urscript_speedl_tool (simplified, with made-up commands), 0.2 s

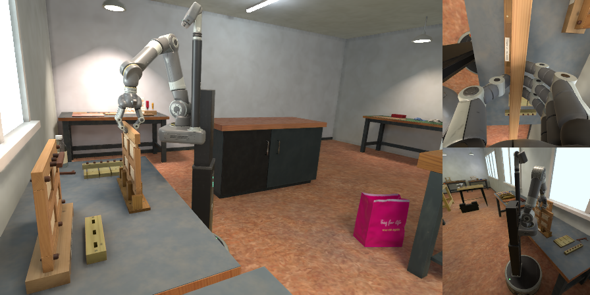R -455 216 1294, -6 100 -3, -88 -6 -47, 17, tips 0 -21 175, 30 19 177, 0 19 178, -30 19 178. Base. Camera 567, 1 22 97, 100 -5 0

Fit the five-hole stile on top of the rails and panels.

speedl(in_tool([-0.002, -0.004, 0.007, 0.00, 0.00, 0.00]), a=5)
rq_move(250)
set_thumb([0.000, 0.000, 0.000])
set_index([0.000, 0.000, 0.000])
set_middle([0.000, 0.000, 0.000])
set_ring([0.000, 0.000, 0.000])
set_base([0.000, 0.000, 0.00])
